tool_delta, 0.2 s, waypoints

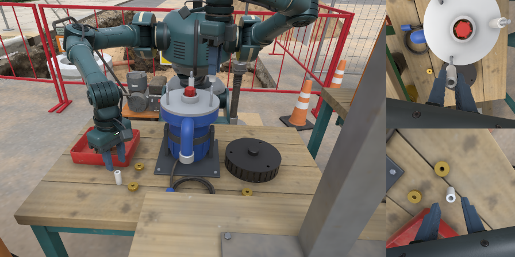R -209 458 540, -1 100 0, -53 0 -85, 35. L 62 212 637, -1 100 0, 44 1 90, 16. Base. Camera 1260, 1 53 85, 100 -3 0

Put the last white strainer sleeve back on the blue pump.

R499501501 L500500510500500499484 B499500500
